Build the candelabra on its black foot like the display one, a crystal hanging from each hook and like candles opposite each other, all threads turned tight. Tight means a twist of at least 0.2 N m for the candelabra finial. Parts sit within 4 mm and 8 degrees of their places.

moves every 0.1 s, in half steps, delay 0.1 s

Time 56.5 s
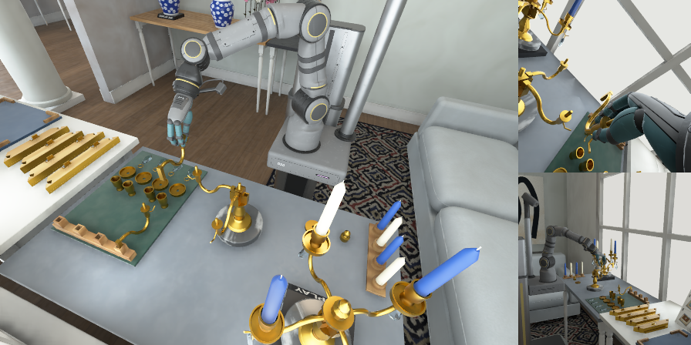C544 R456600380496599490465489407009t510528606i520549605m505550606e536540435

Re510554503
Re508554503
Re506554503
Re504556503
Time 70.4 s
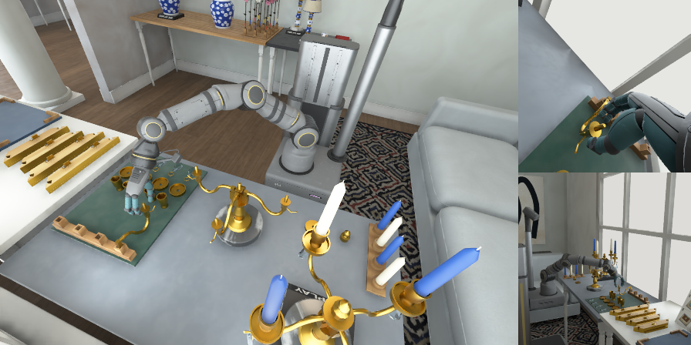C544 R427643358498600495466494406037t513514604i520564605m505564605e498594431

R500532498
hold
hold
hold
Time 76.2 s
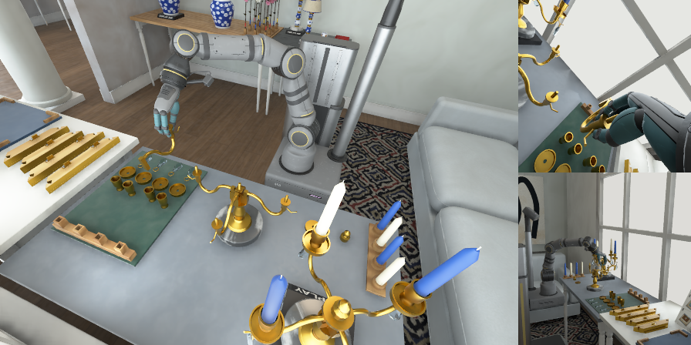C544 R448596388492599493465491407007t511529605i521551605m505546605e527571445

R639482542
R646502523502500500500e662510382
R650516507e655532387
R648528493500500502500e649548406
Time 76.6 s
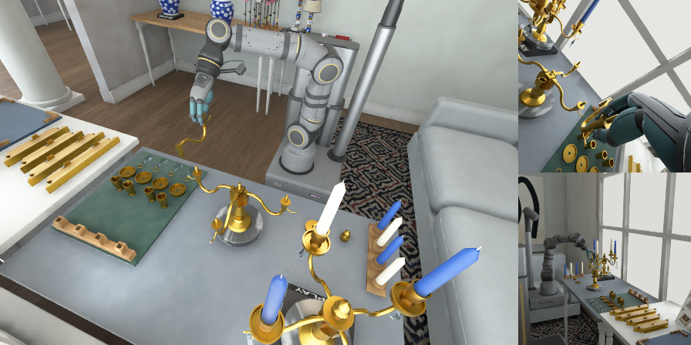C544 R469593395491599495465492407007t511529604i521551605m505546605e552567432

R646540480e639560429
R639554473e632570450
R630564468e622576465
R612568467e606574479
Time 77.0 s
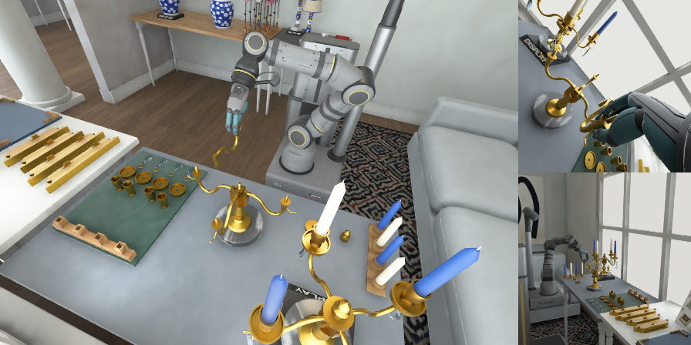C544 R492599392490599495465492407007t511529604i521551605m505546605e575575419

R589564472t502505500
R555546482
R528526490t502505500
Rt503509499
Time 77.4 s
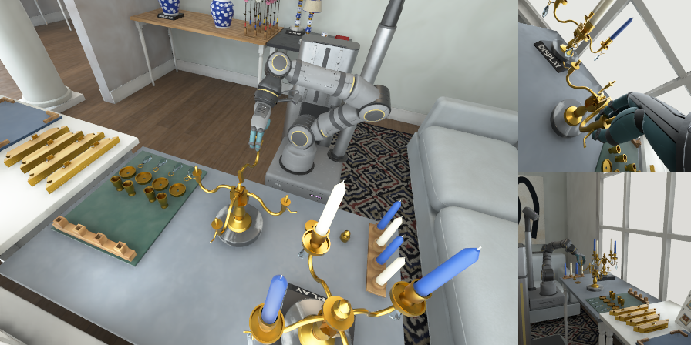C544 R506608388490599495465492407008t511528606i520550605m505545604e591586416

Rt503513497
Rt503512497
hold
hold
hold
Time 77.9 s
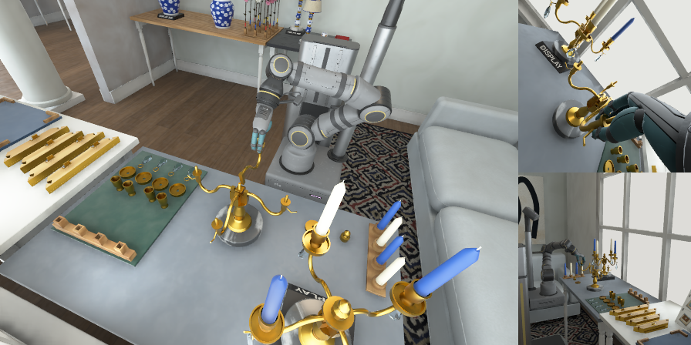C544 R506608388490599495465492407007t512529606i521552605m505546605e592587416

R496502499
hold
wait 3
R498508502497494508500
R495514503494490515500
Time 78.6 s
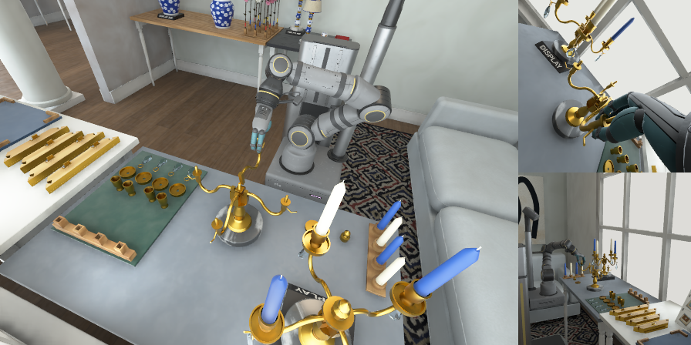C544 R506608388490599495465492407007t512529606i521552605m505546605e592587416

R495520505491484523500
R495520505490482525500
R495522505
R498524502495492509500e508506503
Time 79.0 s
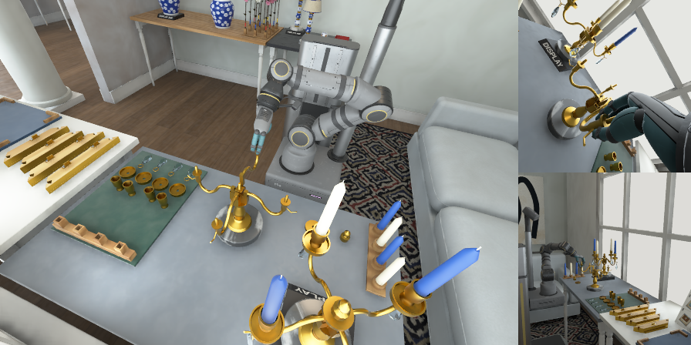C544 R505611389480597489474484405007t512529606i521552605m505546605e594588418

R498524500
R498526500
R498526500
R498528500
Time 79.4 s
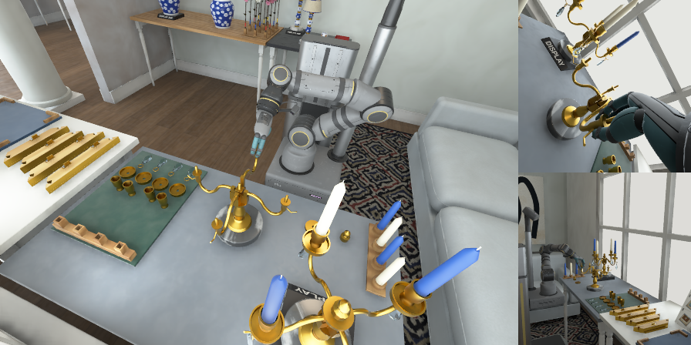C544 R505614389478597487477482404007t512529606i521552605m505546605e595589419

R498530500
R498532500
R498532500
R500530500e505506497
